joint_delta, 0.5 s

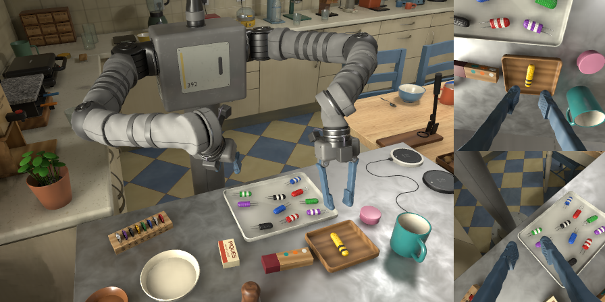R joints 83 25 -74 74 -106 128 -136, 502 -54 184, -50 37 -78, 56 83 3, 40. L joints 98 36 -101 87 -122 82 -155, 675 185 127, 35 -4 -94, 9 100 -1, 34. Camera 1199 -258 710, -80 24 -55, 31 95 -4

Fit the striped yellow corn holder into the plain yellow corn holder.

L506501500502504507496500
